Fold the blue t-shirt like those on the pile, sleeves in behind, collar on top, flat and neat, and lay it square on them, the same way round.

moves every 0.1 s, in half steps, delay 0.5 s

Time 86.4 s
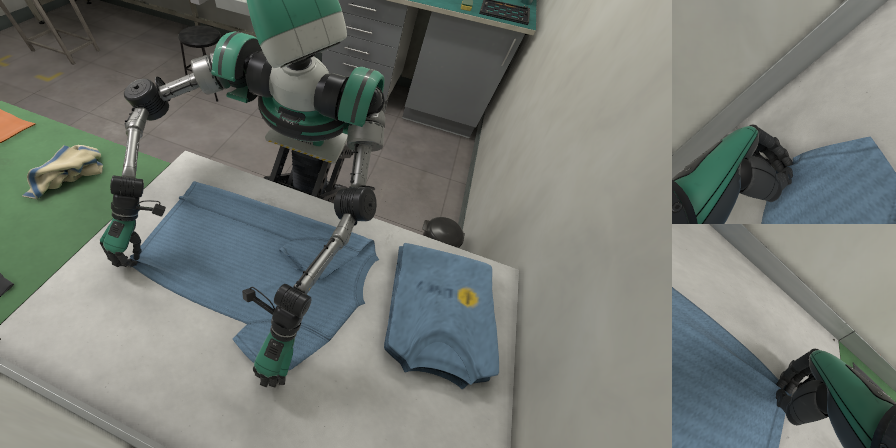C555 R368710362499600498465497406000t517546620i521560624m504560624r487558621l473560609e363653470 L474711291500600498538502592000t516457621i521443624m504443623r487443622l473441609e525668387

R501512506t502521489i499481493m500491497l500499500
R501512506 L502510504r500501500
R501510506r500499500 Li497518493
Ri499480492m501491496l500499500 Lt503477487
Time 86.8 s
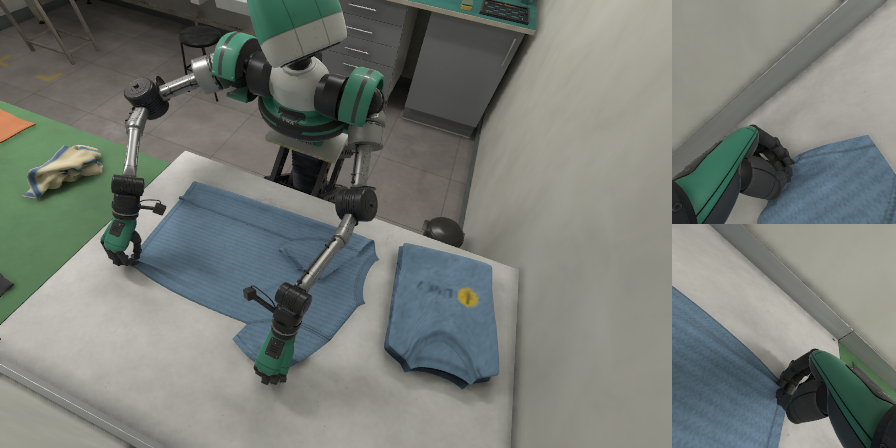C555 R368710363499600497465497406000t517547620i521561625m504560625r487557621l472558609e363653471 L474711291499600498538502592000t516455621i522443624m504444623r487445622l473443609e526669387

Rt502522488r500499500 Lm500507497r500501500
Li499519493l500501500
Ri499479492
L502510501t505476487i500519492
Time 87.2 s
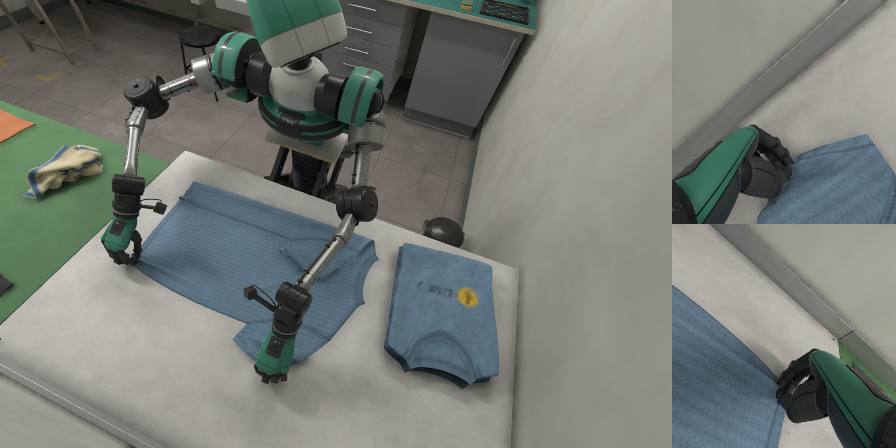C555 R369710363499600497465497406000t517547620i521562625m504559625r487555621l472557609e362653472 L474711292499600498538502592000t515454621i522443625m505444624r487447622l472445609e527670388

Li501519492m500508497r500501500l500501500
R499512502m500490496 Lt506475487
Rl500499500
Rr500499500 Lt505480489i495516493r500502500l500501500
Lm501506497l500502500
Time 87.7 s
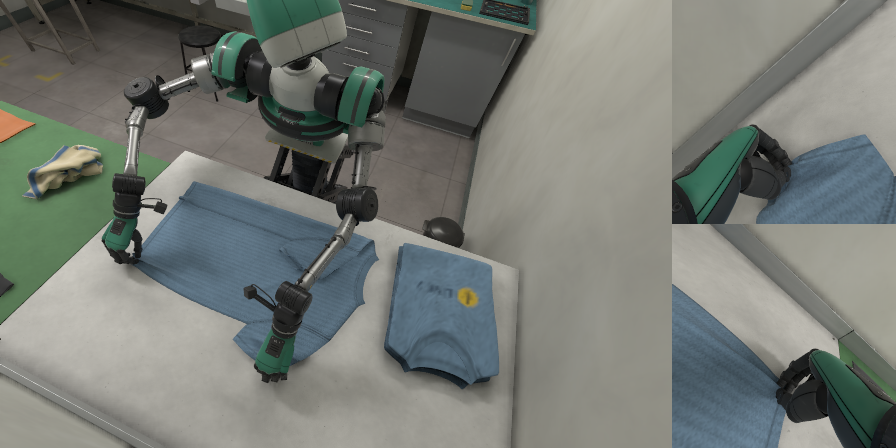C555 R369710364499600498466497406000t517547620i520561625m504559625r487554621l472556609e362653472 L474711292499600498538502592000t513455621i519443625m504445624r487448622l472446609e527670388

Lm501507497
Li496516493
hold
hold
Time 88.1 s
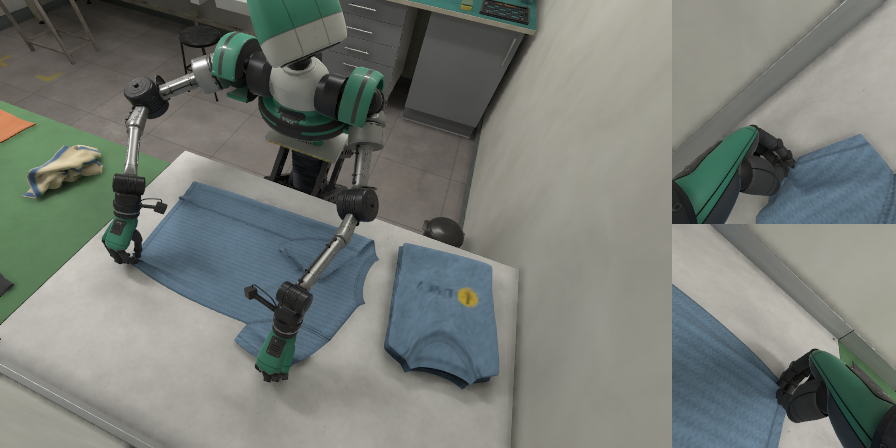C555 R369710364499600498466497406000t517547621i520561625m504559625r487554621l472556609e362653472 L475711292500600498538502592000t514447618i525448624m503447624r487449622l472447609e527670388

Lt505482490r500501500
Lt504488493i497508495
Li497508496
R499510502 L500502500
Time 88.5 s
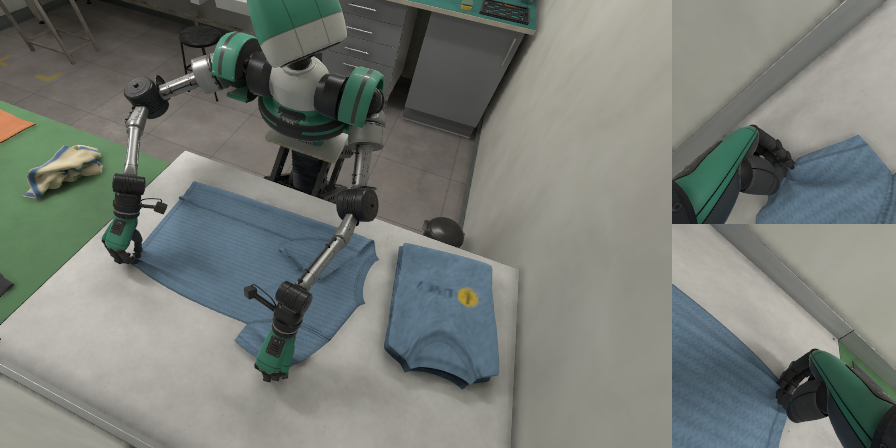C555 R369710364499600498466497406000t517547621i520561625m504559625r487553621l472555609e362653472 L475711292500600498538502592000t514445618i524451624m503447624r487450622l472449609e527670388

R499508502 L500498500500500500500i496507497m501505498
hold
hold
R500500500500500500500 Li499511495l500501500
Lt506490494
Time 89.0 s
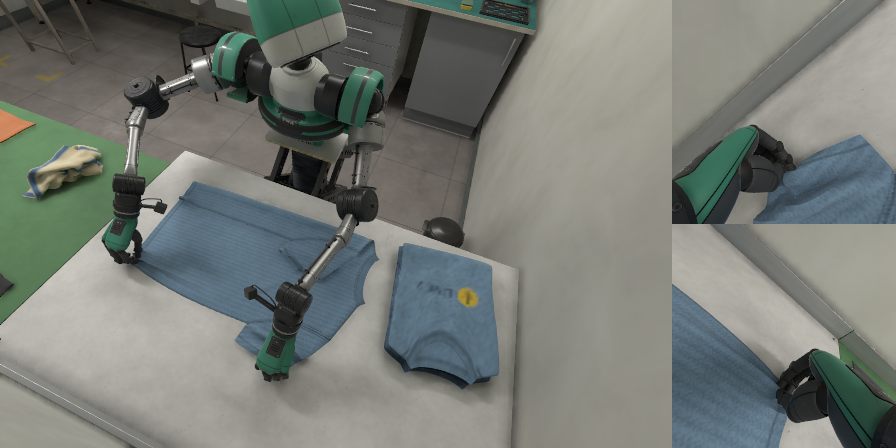C555 R369710363499600498466497406000t517547621i520561625m504558625r487553621l472555609e362653472 L475712292500600499538501592000t515440616i524455622m504449623r487451622l472449609e527670388

hold
L500500500t506489494i500510495
hold
hold
L500494500
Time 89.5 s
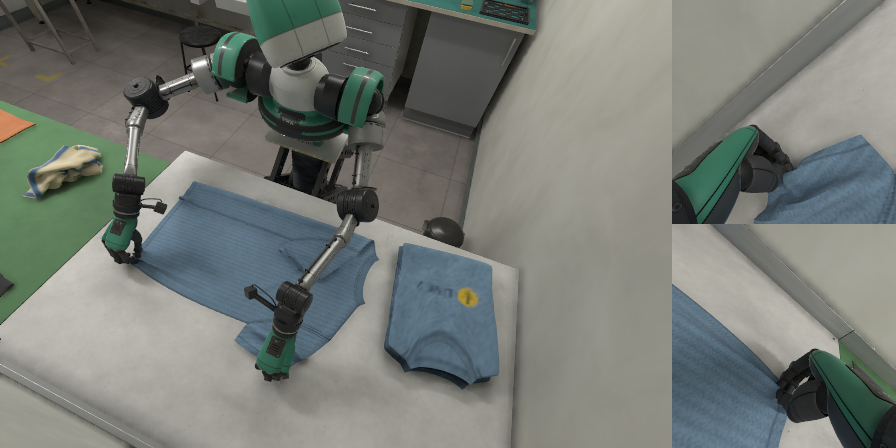C555 R369709363499600498466498406000t517547621i520561626m504558625r487553621l472555609e362652472 L475712292500600498538501592000t513440616i520454623m503449623r487451622l472449609e527670388

L500488500t505496498i500506497m501504498r500499500l500498500
L500482500499500502500t504513505i501495501m501496500r500493500l500492501
L500480500t503521508i501491503m501496501l500493500
L502486501t502528508i501484503m501491501r500488500l500489500
L502492501t501532509m501486502r500487500l500487500
L500496503t501532509i501479503m500481502r500484500l499486500
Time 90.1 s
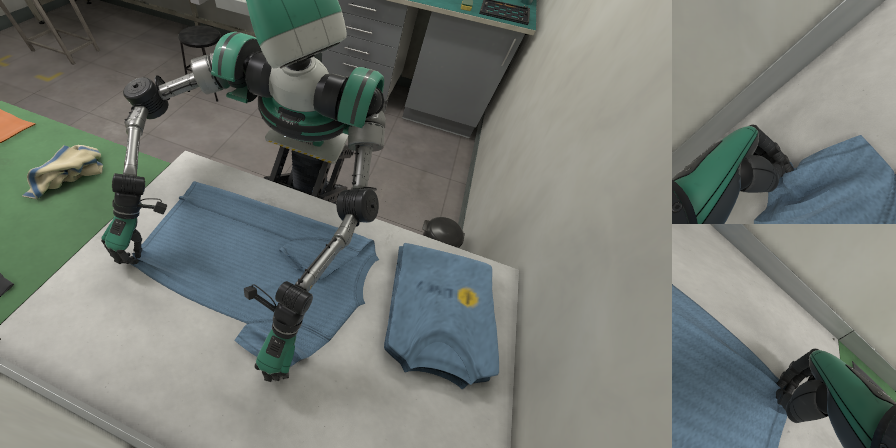C555 R369709363499600498466498406000t517547621i520561626m504558625r487553621l472555609e362652472 L475711292500600499538501592000t512440616i519454622m503448624r487451622l472450609e527670388

L502494504t500539510i501473505m499476503r500483500l500486500
L502494504t500538510m501478503l501488500
L502494504t502534507m501487501l501491500
L501494506t502513501i499490500
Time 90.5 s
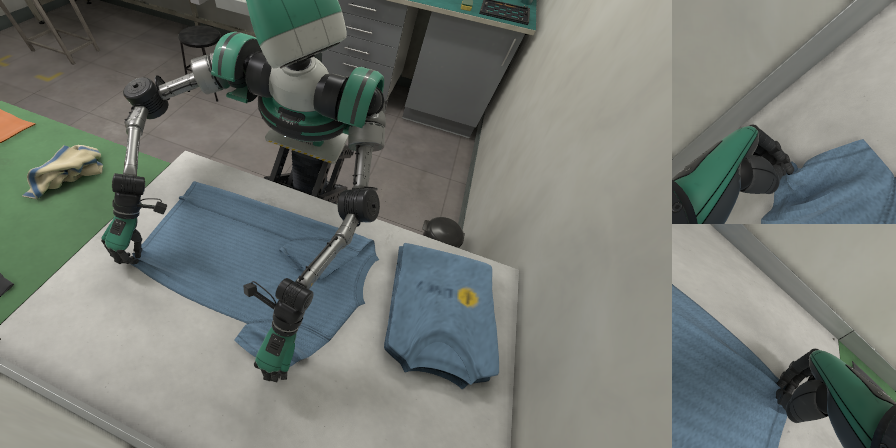C555 R369709363499600498466498406000t517547621i520561626m504558625r487553621l472555609e362652472 L475708292499600498538502592000t513442615i521453621m503447623r487441622l472439609e528669387

L501492506
L501494506
L501492506
L502492504
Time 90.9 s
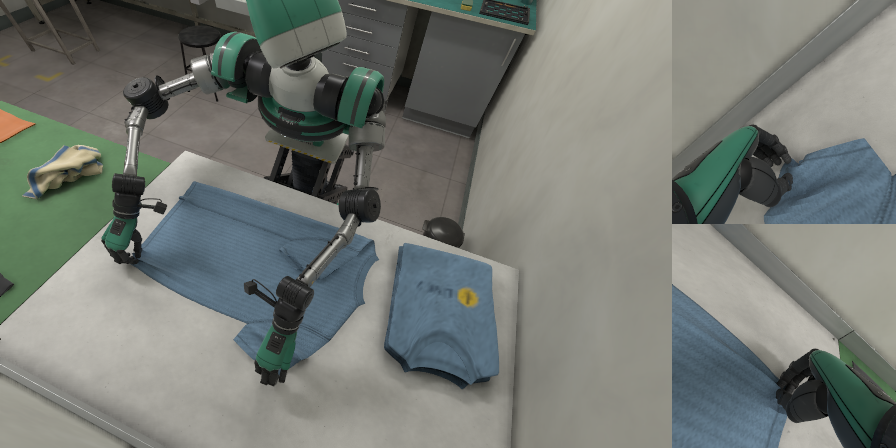C555 R369709363499600498466498406000t517547621i520561626m504558625r487553621l472555609e362652472 L475706293499600498538502592038t513478624i522428625m504423625r487422622l472420609e529670388

L502492504
L502494504
L502494504
L500496503
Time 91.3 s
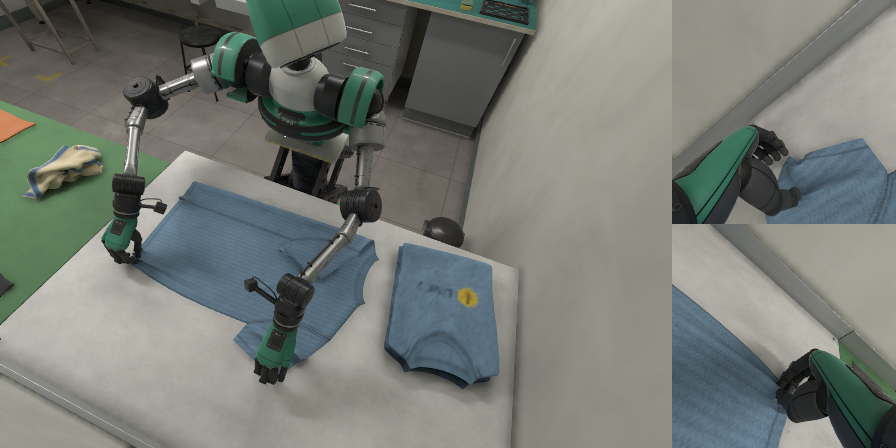C555 R369709363499600498466498406000t517547621i520561626m504558625r487553621l472555609e362652472 L475705294499600498538502592048t515485624i521421625m504422625r487421622l472419609e530670388

L500496503
hold
hold
hold
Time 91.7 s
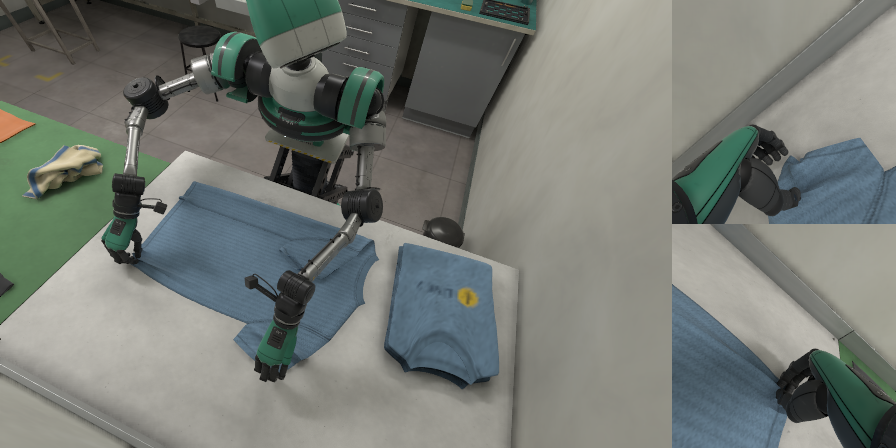C555 R369709363499600498466498406000t517547621i520561626m504558625r487553621l472555609e362652472 L476703295499600498538502592048t515485624i521421625m504422625r487421622l472419609e531671388

L500504500499500502500
L502510501
L502518504
L502522504
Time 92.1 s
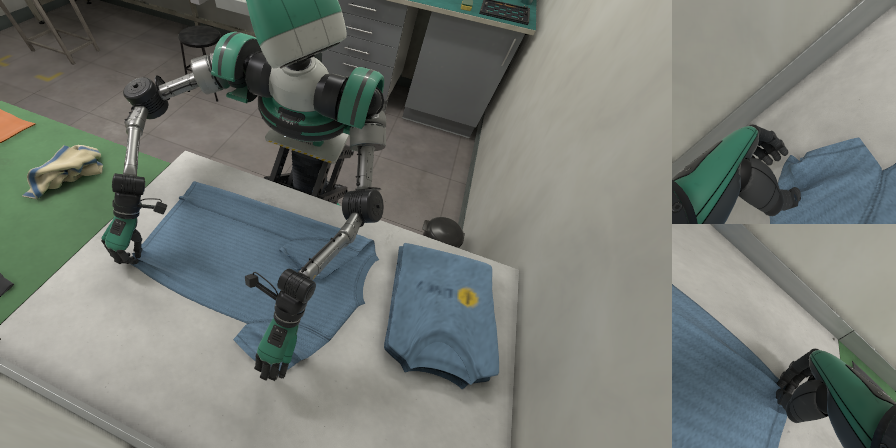C555 R369709363499600498466498406000t517547621i520561626m504558625r487553621l472555609e362652472 L476703295499600498538502592048t515485624i521421625m504422625r487421622l472419609e531671388

L503524502498498499500
L503524502
L502522504
L502520504
L502516501
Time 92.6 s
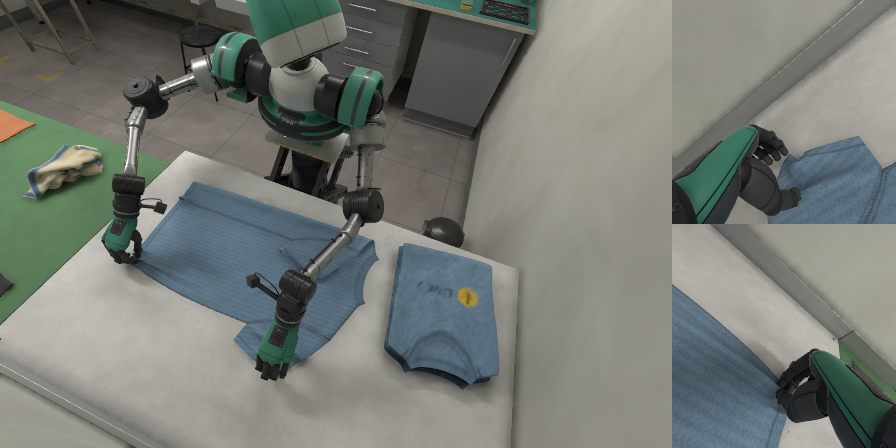C555 R369709363499600498466498406000t517547621i520561626m504558625r487553621l472555609e362652472 L476706296499600498538503592048t515485624i521421625m504422625r487421622l472419609e532673389

L500512500
L500512500
hold
L503510500
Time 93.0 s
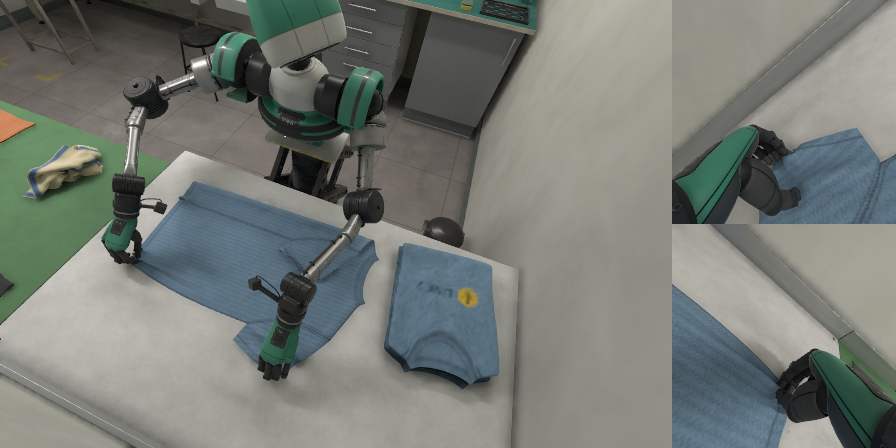C555 R369709363499600498466498406000t517547621i520561626m504558625r487553621l472555609e362652472 L477710297499600497537503593048t515485624i521421625m504422625r487421622l472419609e532675391

Lt501500500
L502508501
hold
hold
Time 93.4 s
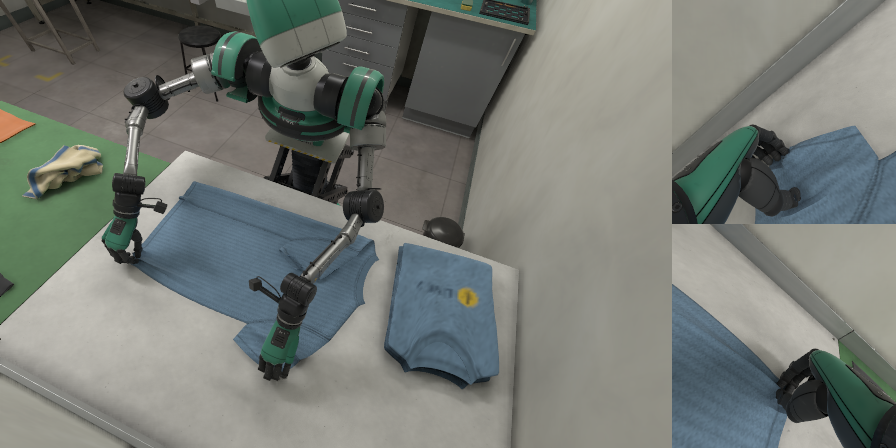C555 R369709364499600498466498406000t517547621i520561626m504558625r487553621l472555609e362652472 L476711297499600497537503593048t514485624i521421625m504422625r487421622l472419609e532674390

hold
hold
Lt501501501
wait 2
Lt501502500
Lt500499500r500503500l500503500
Lt500492499i500504500m500502500r500505500l500506500
L502510501502502501500t501482497i500509499m501504499
L502508501t502471493i500515498m501508499
L502508501500500500500t503469490i500516497m500510498r500504500l500503500
L500506503t502481494m500509499r500506500l500505500
Lt500497500i500505500m500506500r500508500l500507500
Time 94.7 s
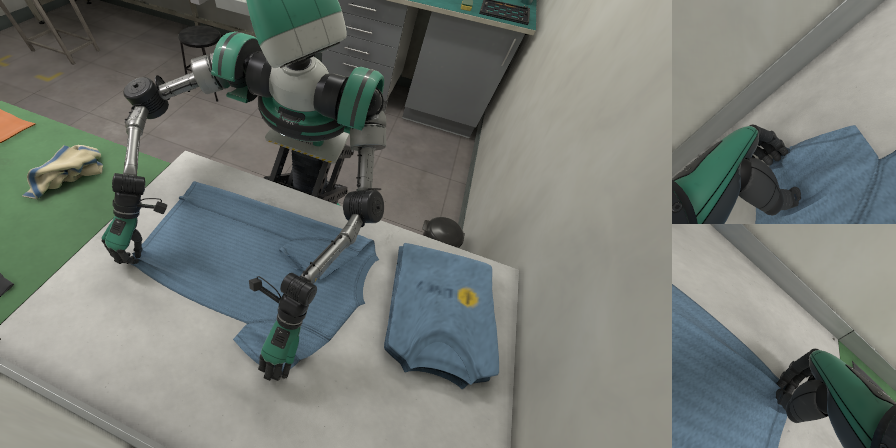C555 R369709364499600498466498406000t517547621i520561626m504558625r487553621l472555609e362652472 L477711297499600497537503593047t515484624i521421625m504422625r487423622l472420609e532675391

L502506504t499506504i500501501r500507500l500507500
Lt499507504m500501501
L503508502t499511504i500498501m500499501r500500499l500501500
Lt499513503i500496501m500498501r500497500l500497500
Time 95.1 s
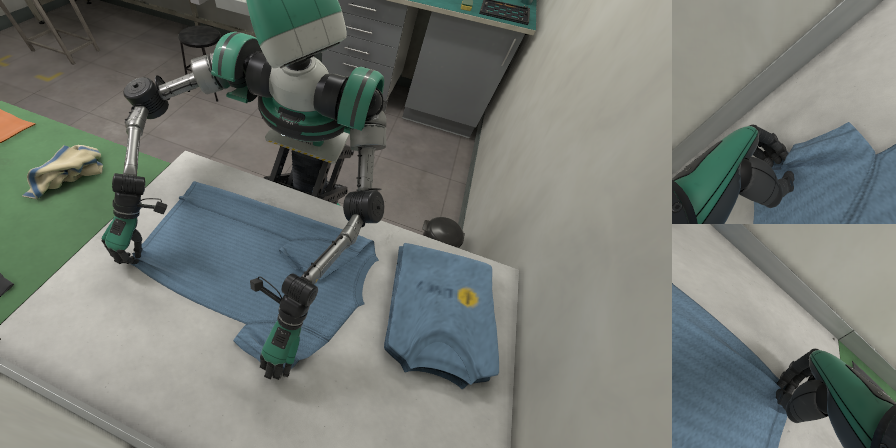C555 R369709363499600498466498406000t517547621i520561626m504558625r487553621l472555609e362652472 L477712297499600497538503592005t517454617i521437623m504431623r487428622l472426609e533675391

L502510504t499514503i500495501m500497501r500496500l500496500
Li500496501m500499501r500499500l500499500
L502510504t500509502i500497501m500500501
Lt500504502i500501501m500502501r500502500l500503500
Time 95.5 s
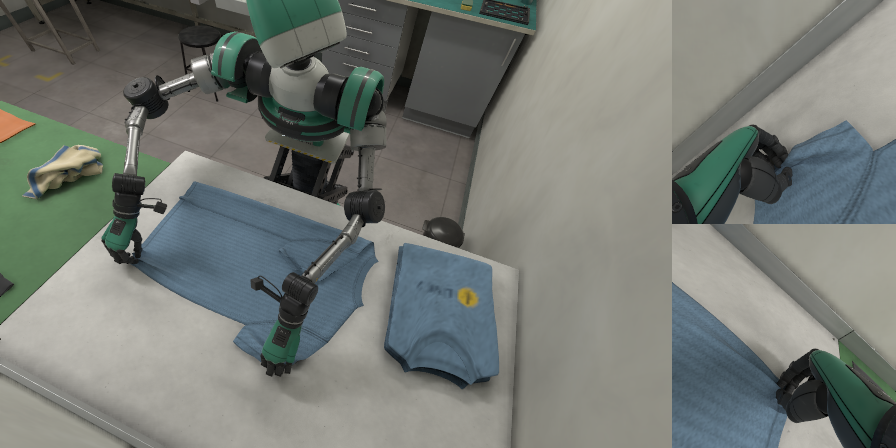C555 R369709364499600498466498406000t517547621i520561626m504558625r487553621l472555609e362652472 L477712297498600497538504592009t516461621i521438624m504435624r487436622l472433609e533676391

L502510504t501495500i500502500m500501500r500504500l500504500
Lt502483496i500508498m500504499r500504500l500504500
L502510504t503472489i500515495m500507497r500504500l500504500
Lt503473487i499516495m500508497r500503500
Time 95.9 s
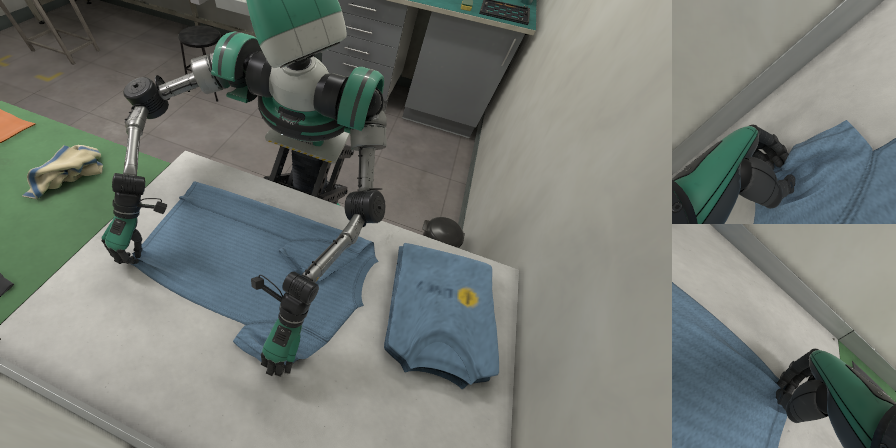C555 R369709364499600498466498406000t517547621i520561626m504558625r487553621l472555609e362652472 L477711298498600497538504592020t515469623i521434625m504433625r487433622l472431609e533676391

L502508504t502482491m500506498r500503500l500503500
Lt502482491i499513496m500506499
L502508504t503481490i500514495m500507498r500502500l501502500
L502510504t503480490i500515495r500502500l501502500
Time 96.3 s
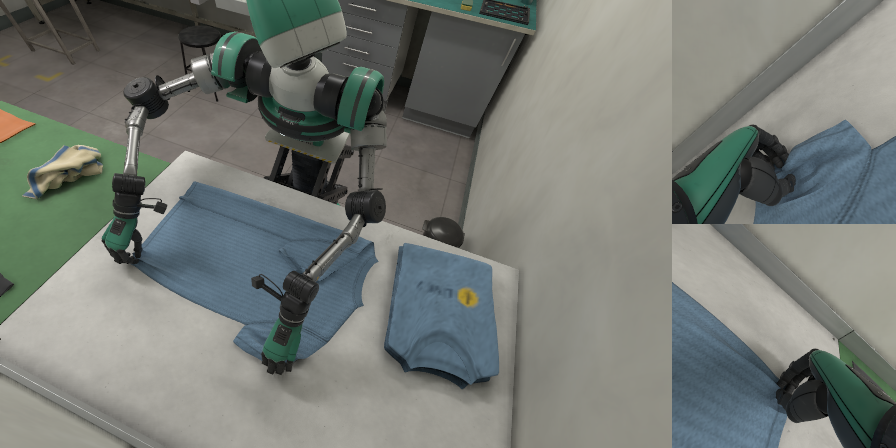C555 R369709364499600498466498406000t517547621i520561626m504558625r487553621l472555609e362652472 L477711298498600497538503592007t516460622i521439624m504436624r487437622l472435609e534676392

Lt503479489m501508497r500503500l500502500
L502510504i499516494l500502500
Lt503479489r500502500l500502500
L504512505
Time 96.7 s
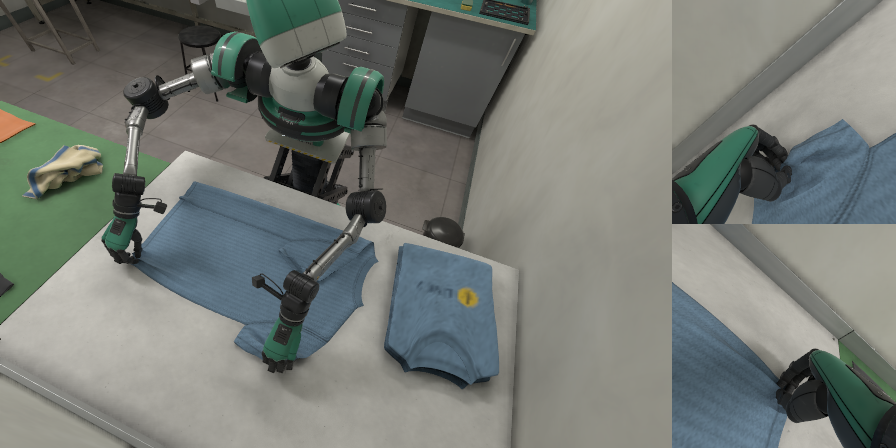C555 R369709364499600498466498406000t517547621i520561626m504558625r487553621l472555609e362652472 L477711299498600497538504592000t516455620i520440624m504439624r487440622l472438609e534677392

Li500517494
L505510504t503479489
L503510502m500508498
Lt503478488m500508497r500501500
